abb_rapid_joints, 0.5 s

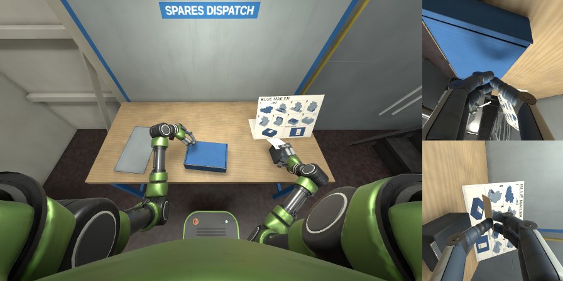R joints 45 -13 118 29 -83 -50, 487 -398 972, 96 13 -24, 24 2 97, 0, tips 0 -6 144, 12 6 146, -12 6 146. L joints 3 6 102 32 -71 -165, 550 102 939, -7 -64 -77, 99 2 -11, 0, tips 0 4 145, 12 -6 146, -12 -4 146. Torso joints 677. Base. Head 0 58. Camera 102 0 1668, 53 0 -85, 0 -100 0
T_ROB_R: MoveAbsJ [44.8,-13.0,117.8,28.6,-82.5,-50.2], vmax, fine, tool0;
T_ROB_R: g_MoveTo 0.0;
T_ROB_R: Set_thumb [0.0,-6.3,144.0];
T_ROB_R: Set_index [11.5,6.4,145.7];
T_ROB_R: Set_middle [-11.5,6.5,145.8];
T_ROB_L: MoveAbsJ [3.1,6.1,101.9,32.1,-70.9,-165.2], vmax, fine, tool0;
T_ROB_L: g_MoveTo 0.0;
T_ROB_L: Set_thumb [0.0,4.1,145.0];
T_ROB_L: Set_index [11.5,-6.2,146.1];
T_ROB_L: Set_middle [-11.5,-4.2,146.5];
Set_torso [676.7];
Set_base [0.0,0.0,0.0];
Set_head [0.1,57.9];

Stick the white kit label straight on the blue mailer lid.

T_ROB_R: MoveAbsJ [3.8,-15.6,124.5,4.9,-77.0,-7.4], vmax, fine, tool0;
T_ROB_R: g_MoveTo 0.6;
T_ROB_R: Set_thumb [0.0,3.0,139.5];
T_ROB_R: Set_index [11.5,-1.8,142.0];
T_ROB_R: Set_middle [-11.5,-1.7,142.1];
T_ROB_L: g_MoveTo 0.3;
T_ROB_L: Set_thumb [0.0,1.4,143.6];
T_ROB_L: Set_index [11.5,-5.4,145.9];
T_ROB_L: Set_middle [-11.5,-2.0,145.4];
Set_base [-0.1,0.1,0.0];
